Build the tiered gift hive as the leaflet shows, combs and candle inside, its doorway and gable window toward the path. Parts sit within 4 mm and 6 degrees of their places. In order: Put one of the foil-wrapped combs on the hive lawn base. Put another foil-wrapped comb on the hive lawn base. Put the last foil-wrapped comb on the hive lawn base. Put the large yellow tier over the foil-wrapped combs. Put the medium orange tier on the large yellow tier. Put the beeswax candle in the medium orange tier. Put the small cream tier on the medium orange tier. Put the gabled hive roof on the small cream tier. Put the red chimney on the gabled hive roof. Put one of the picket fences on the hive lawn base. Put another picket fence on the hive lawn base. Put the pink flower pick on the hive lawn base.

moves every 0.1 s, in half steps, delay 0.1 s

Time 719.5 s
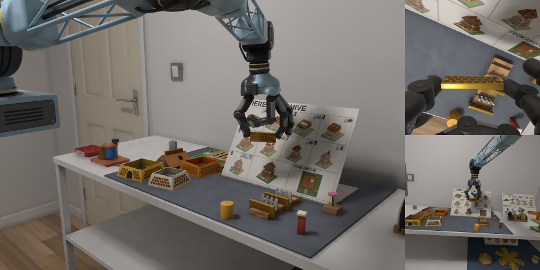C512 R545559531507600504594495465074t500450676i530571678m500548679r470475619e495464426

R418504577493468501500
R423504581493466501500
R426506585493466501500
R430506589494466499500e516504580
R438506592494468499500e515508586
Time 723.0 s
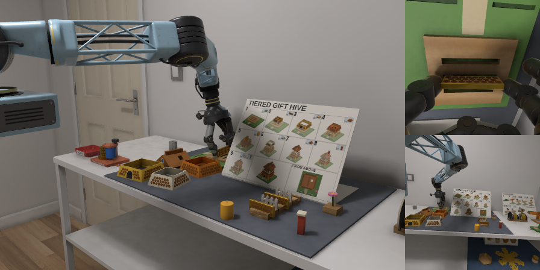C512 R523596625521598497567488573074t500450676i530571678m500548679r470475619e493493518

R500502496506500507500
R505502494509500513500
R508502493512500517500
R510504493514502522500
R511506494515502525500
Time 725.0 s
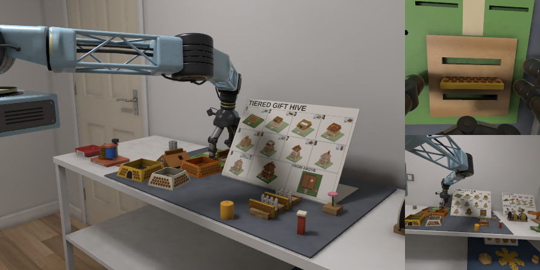C512 R526598623493599514570495571114t500427674i530571678m500564679r470475619e498504506

Rm500497500
Rt500504500m500498499
hold
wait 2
R498478499499500502500
R497454497499502502500e504484491
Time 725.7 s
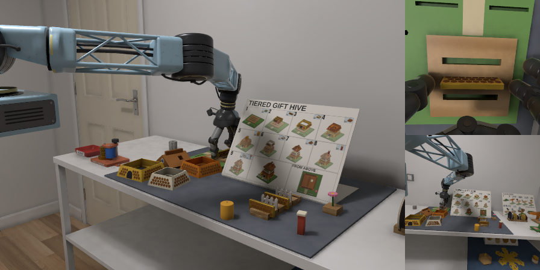C512 R525598623493599514570495571096t500439676i530571678m500558678r470475619e498503506

R494426489500506500500
R487412472500512500500
R473416448500520500500
R460436424499526502500
R453464406501530503500
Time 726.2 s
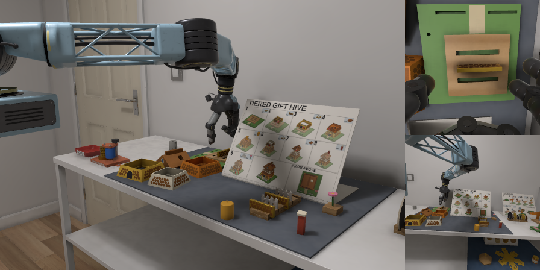C512 R521580616495599515577494563096t500439676i530571678m500558678r470475619e502490492

R452484399500534504500
R453498392500534504500
R457500392498534504500e506478391
R463502388500534504500
R471502385500534504500
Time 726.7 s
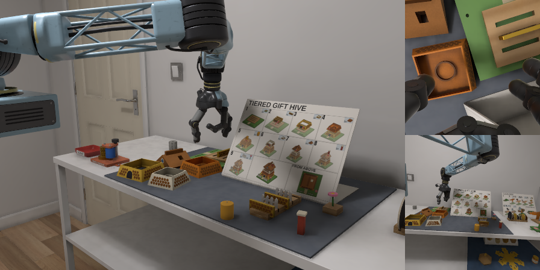C512 R510576590499599517592495538096t500439676i530571678m500558678r470475619e505482463

R480502385501534503500
R487500384499534502500
R496502384499534502500e480482390
R507500384501534503500
R515502386500534504500
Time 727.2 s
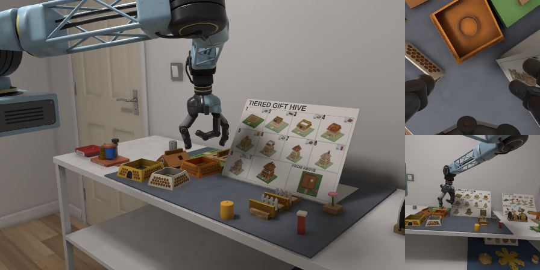C512 R506576561503598518600495508096t500439676i530571678m500558678r470475619e500476434

R523500387499534502500
R532500392499534502500e464486402
R540500393501534503500e461492407
R548502395501536503500e460496411
R555502400500534500500e460494420
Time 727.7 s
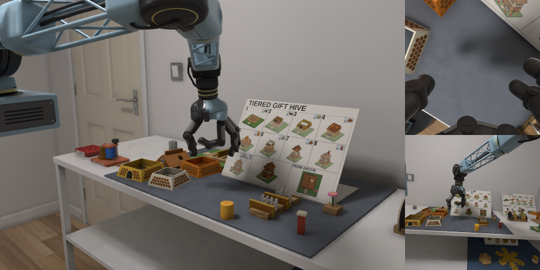C512 R513576535506598518598497480096t500439676i530571678m500558678r470475619e493473414

R558500403500534500500e461494431
R561500405500534500500e461494436
R564500404500534500500e462494443
R564502404500534500500e464496448
R563504406500534500500e465498451
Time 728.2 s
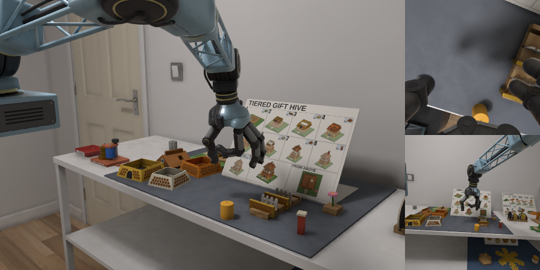C512 R528576509511598516587498452096t500439676i530571678m500558678r470475619e482472395

R561512409501532498500e469506457
R551536422501526498500e479518468
R538560441501518498500e491534481
R524566467500510500500e502538492
R511552485e506532501
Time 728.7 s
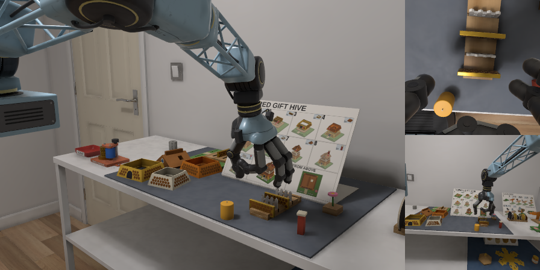C512 R542585487515598514572499431096t500439676i530571678m500558678r470475619e476478385

R501528498e503516499
R497508501499500497500e503504503
Re500500500
R500500500
hold
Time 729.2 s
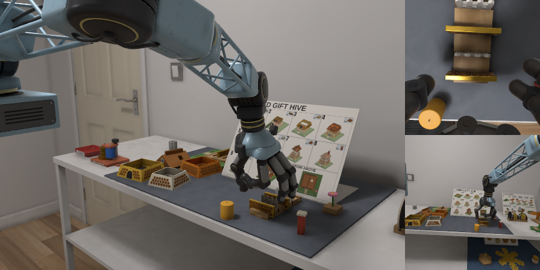C512 R543590486515598513572498430096t500439676i530571678m500558678r470475619e476480385

hold
hold
R499508502
R499520502
R499530502
R500534500498500499500
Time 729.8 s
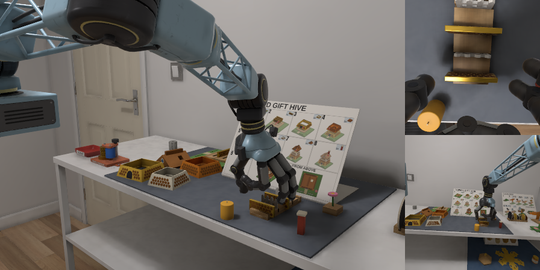C512 R543593486515598513572498430096t500439676i530571678m500558678r470475619e477482386

R498530499
R499524502
R500512500500500500500
hold
hold
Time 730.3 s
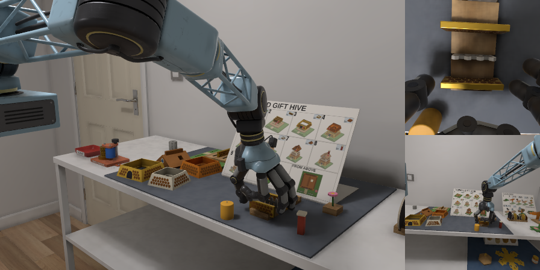C512 R543599487515598513572498430096t500439676i530571678m500558678r470475619e478484387

hold
Rt500510500m500484500
hold
Rm500485500
Rm500491500
Rt500507500m500487500
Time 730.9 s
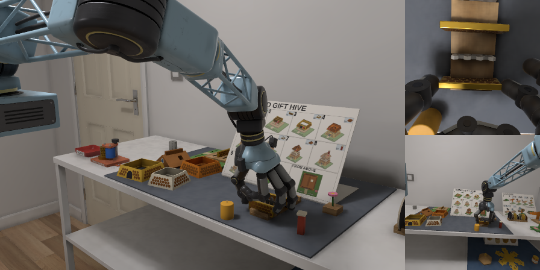C512 R543599486516598513572498430076t500446676i530571678m500545679r470475619e478484387

Rt500509500m500486499
Rt500512499m500484498
Rt500515499m500483498
Rt500517498
Rt500519498
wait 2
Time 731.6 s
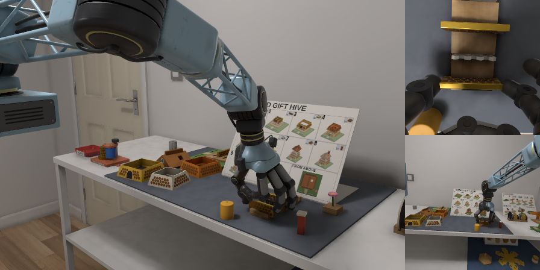C512 R543599487516598513572498430074t500449676i530571678m500547679r470475619e478484387

R500484500
R499466502e494482495
R496446518e497474501
R491438540e508468517
R487438571e524464540
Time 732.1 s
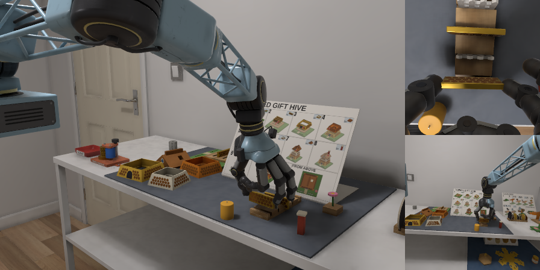C512 R542589490516598513571498430074t500451676i530571678m500548680r470475619e478479388

R483448589e534468555
R480456601499504502500e541478565
R479462603499508502500e542478572
R480466605497516501500e545480584
R480466605497522503500e545480593
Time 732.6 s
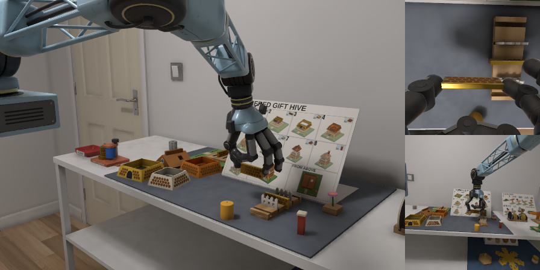C512 R538579512516598512569498427074t500451676i530571678m500548680r470475619e486474401

R480466605496528505500e544480601
R481464604496532505500e539476606
R480466605496534505500e535478611
R482466606496536505500e530480613
R482466606496534505500e525486613
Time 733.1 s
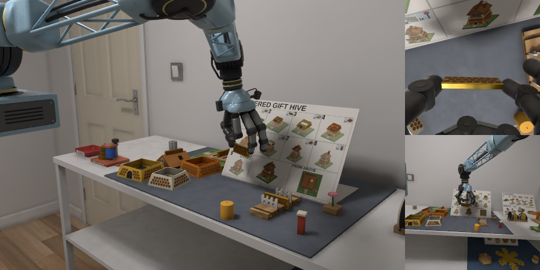C512 R533570541513599503543497410074t500451676i530571678m500548680r470475619e498467432

R483464604496534505500e521490613
R483464604496534505500
R485464605497534505500
R486464606497534505500
R489464605497534505500
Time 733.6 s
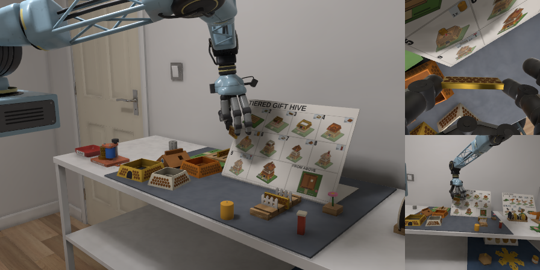C512 R529560568508600496514495401074t500451676i530571678m500548680r470475619e501464461

R489462605499534506500
R492462604499534506500e494508605
R494460603499534506500
R498462605499534506500
R505464604501534507500
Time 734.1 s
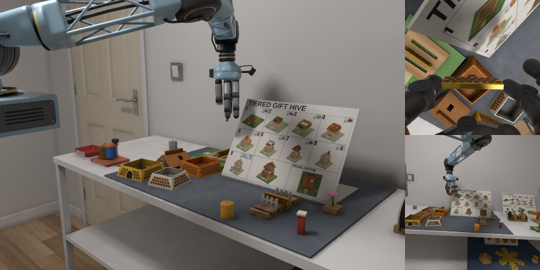C512 R527550595500600493483493402074t500451676i530571678m500548680r470475619e499465489

R513474601502534505500
R518514585502534505500
R517558569502534505500
R512594545502534505500
R510604527502534505500
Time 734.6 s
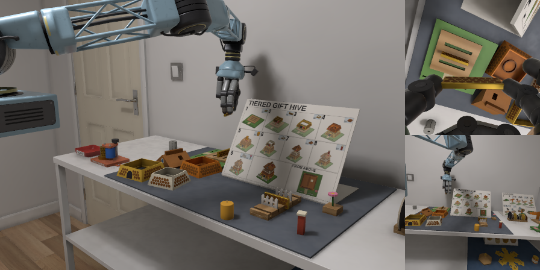C512 R530555615492600495458492410074t500451676i530571678m500548680r470475619e495472509

R507610514503534503500
R505610509505532504500
R503610503505526504500
R502600501504518502500
R500580500503510499500
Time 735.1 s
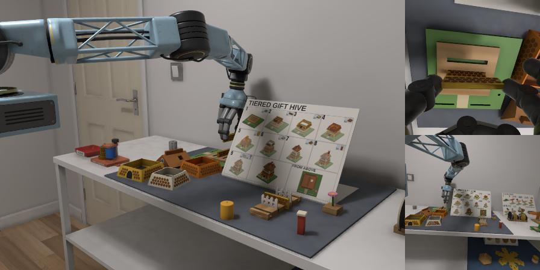C512 R532585618486599500434491425074t500451676i530571678m500548680r470475619e494492515

R500554500
R501526498
R501508498500500500500
R500500500
hold
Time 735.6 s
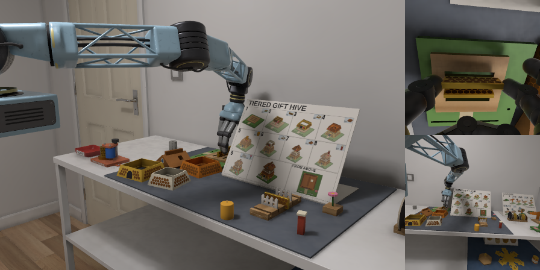C512 R532592618486599500433491426074t500451676i530571678m500548680r470475619e494496515

hold
R499502502497500501500
R500506504497500503500
R500512504497500503500
R500512500
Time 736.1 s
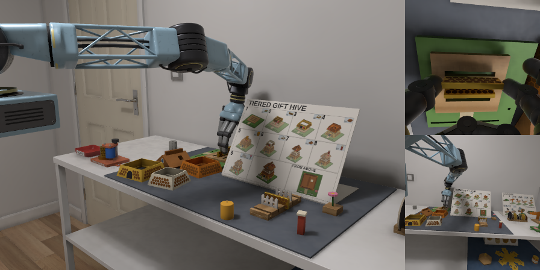C512 R532594619485599498433489427074t500451676i530571678m500548680r470475619e493498518

R501510498
R500508500
R499506502
R500504500
R503502499
